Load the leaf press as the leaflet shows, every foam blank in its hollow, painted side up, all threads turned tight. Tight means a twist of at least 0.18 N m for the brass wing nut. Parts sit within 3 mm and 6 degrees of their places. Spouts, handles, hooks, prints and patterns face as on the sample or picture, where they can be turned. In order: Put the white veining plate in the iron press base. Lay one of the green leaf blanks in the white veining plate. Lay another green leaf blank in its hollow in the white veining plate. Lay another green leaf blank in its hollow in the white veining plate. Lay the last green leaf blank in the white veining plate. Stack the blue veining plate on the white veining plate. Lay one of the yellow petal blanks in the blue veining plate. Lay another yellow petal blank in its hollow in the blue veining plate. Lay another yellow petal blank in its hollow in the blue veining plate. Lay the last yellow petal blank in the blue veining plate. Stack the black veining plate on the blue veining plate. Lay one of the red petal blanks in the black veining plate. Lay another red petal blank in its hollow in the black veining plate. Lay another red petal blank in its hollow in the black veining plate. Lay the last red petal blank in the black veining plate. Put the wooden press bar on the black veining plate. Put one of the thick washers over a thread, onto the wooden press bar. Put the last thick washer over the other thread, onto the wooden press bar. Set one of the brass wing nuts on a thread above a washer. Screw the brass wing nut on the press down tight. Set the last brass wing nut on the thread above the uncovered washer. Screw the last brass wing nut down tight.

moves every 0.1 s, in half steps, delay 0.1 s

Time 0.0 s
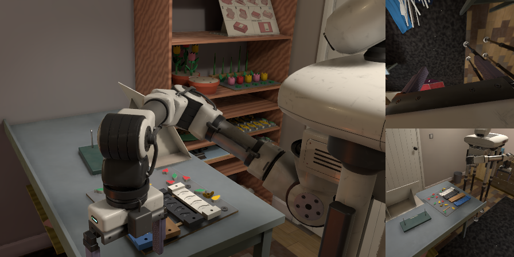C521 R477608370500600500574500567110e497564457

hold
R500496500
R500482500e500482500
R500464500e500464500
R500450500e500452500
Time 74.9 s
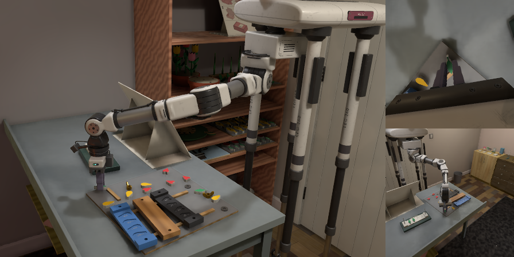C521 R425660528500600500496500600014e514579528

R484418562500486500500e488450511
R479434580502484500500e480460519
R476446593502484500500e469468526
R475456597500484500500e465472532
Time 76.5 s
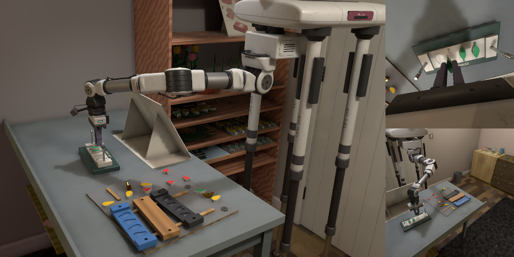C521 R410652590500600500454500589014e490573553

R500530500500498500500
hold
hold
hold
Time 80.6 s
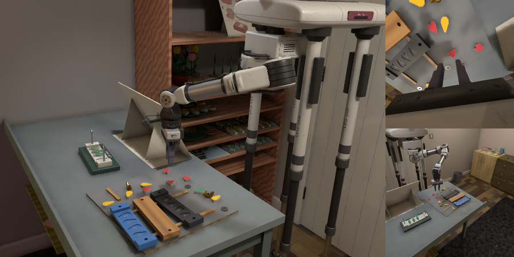C521 R487641541499600500477500597029e566553514

R600538456500508500500e602504514
R592552463500508500500
R577562470500508500500
R551562481500506498500
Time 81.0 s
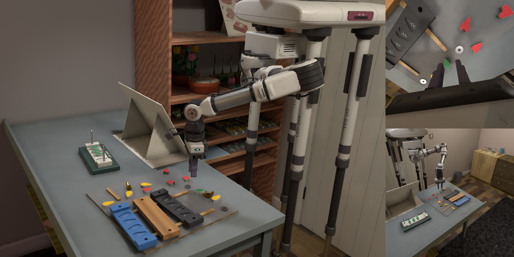C521 R507650533499600500483500599029e588555516

R526552489500504498500
R507532496
hold
R500500500
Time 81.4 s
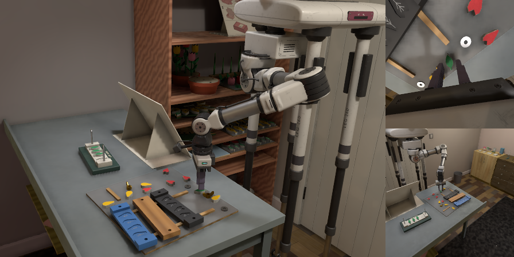C521 R512659531500600500485500599029e593561516

hold
R500502500
R500512500
R502522500500500500497
R502526500
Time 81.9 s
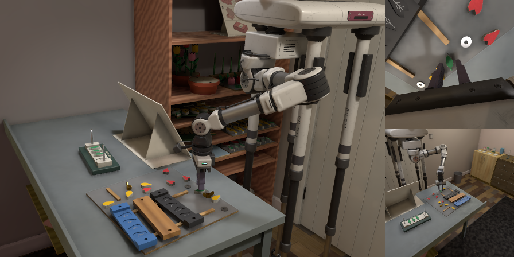C521 R512660531500600500485500599029e592561516

R500522500
R500514500
R500504500500500500497
R500500500
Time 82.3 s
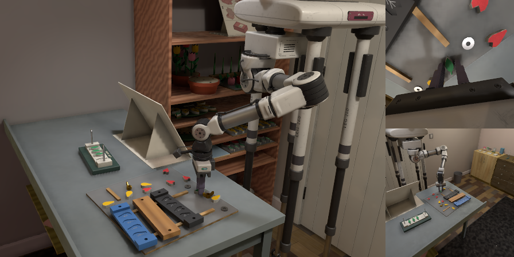C521 R512664530500600500485500599026e592564515

R500500500500500500497
hold
R500500500500500500497
hold
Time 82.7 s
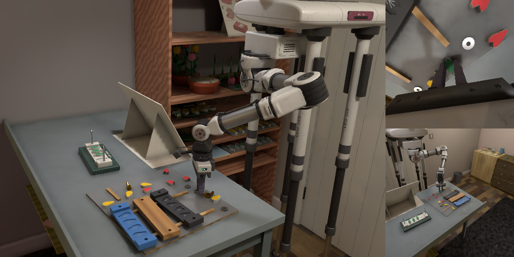C521 R512664530500600500485500599020e592565515

R500500500500500500497
hold
R500496500500500500497e498490500
R498476500
R496452501500498500497
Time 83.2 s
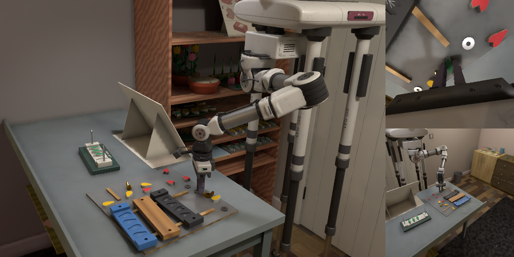C521 R512664530500600500485500599016e592563516

R481428507
R463414515500496500497e481452505
R438418526500494500500e452456498
R421432532500492500497e428470491
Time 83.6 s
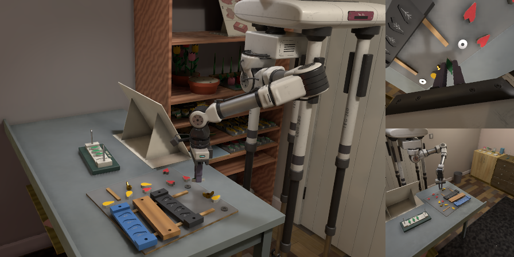C521 R508651532500600500484500599015e591556517

R409448539500492500500e410484487
R403460543500492500500e401490490
R402470545502494500497e396494495
R400474546500494500500
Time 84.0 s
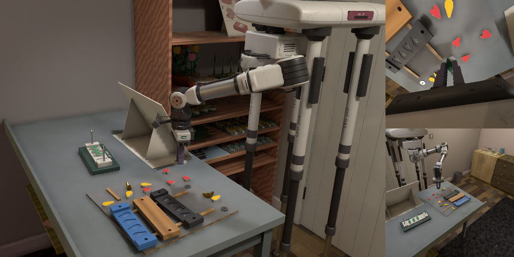C521 R488638541500600500478500597014e568551515

R401478547500492500500
R399480550500492502500
R401482549500492502500e396500520
R401482551500492500500e397498526
